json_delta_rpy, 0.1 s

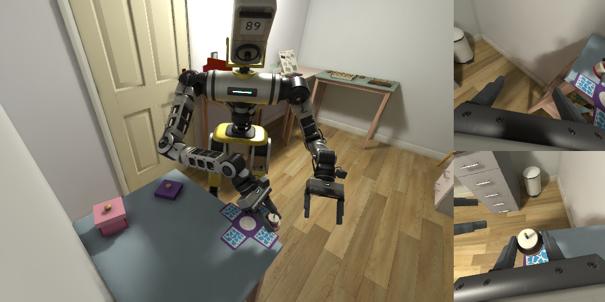R 505 137 77, 36 65 -67, 88 -48 0, 45. L 442 307 50, 81 -9 -58, -8 -100 4, 91. Base. Camera 919 33 590, -83 -9 -55, -12 99 3

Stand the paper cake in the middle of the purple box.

{"right": {"position": {"x": -3.9, "y": -8.1, "z": -0.4}, "rotation": {"roll": 0.0, "pitch": 0.0, "yaw": 0.3}, "grip": 0.39}, "left": {"position": {"x": -2.6, "y": -20.8, "z": -1.5}, "rotation": {"roll": -0.6, "pitch": -2.7, "yaw": -2.5}}}
